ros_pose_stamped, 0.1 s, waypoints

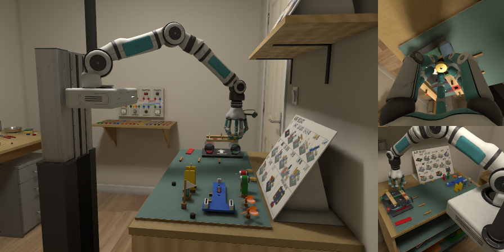R 671 256 981, 0 0 -100, -98 -19 0, 32, tips 0 -24 147, 23 -7 146, 14 19 146, -14 20 147, -23 -7 146. Base. Camera 600 -1149 1245, -12 98 -15, 99 12 1
pose: {position: {x: 0.6707, y: 0.2562, z: 0.9814}, orientation: {x: 0.770, y: -0.638, z: -0.001, w: 0.002}}
gripper: {position: 0.0325}
thumb: {thumb_x: 0.0000, thumb_y: -0.0244, thumb_z: 0.1468}
index: {index_x: 0.0229, index_y: -0.0072, index_z: 0.1464}
middle: {middle_x: 0.0142, middle_y: 0.0193, middle_z: 0.1460}
ring: {ring_x: -0.0145, ring_y: 0.0196, ring_z: 0.1467}
little: {little_x: -0.0230, little_y: -0.0073, little_z: 0.1464}
base: {forward: 0.0000, left: 0.0000, turn_left: 0.000}

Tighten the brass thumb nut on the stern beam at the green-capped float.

pose: {position: {x: 0.6711, y: 0.2557, z: 0.9822}, orientation: {x: 0.766, y: -0.642, z: 0.001, w: 0.002}}
gripper: {position: 0.0328}
thumb: {thumb_x: 0.0000, thumb_y: -0.0239, thumb_z: 0.1464}
index: {index_x: 0.0218, index_y: -0.0076, index_z: 0.1458}
middle: {middle_x: 0.0140, middle_y: 0.0193, middle_z: 0.1457}
ring: {ring_x: -0.0145, ring_y: 0.0198, ring_z: 0.1468}
little: {little_x: -0.0228, little_y: -0.0074, little_z: 0.1460}
base: {forward: 0.0002, left: 0.0004, turn_left: 0.001}
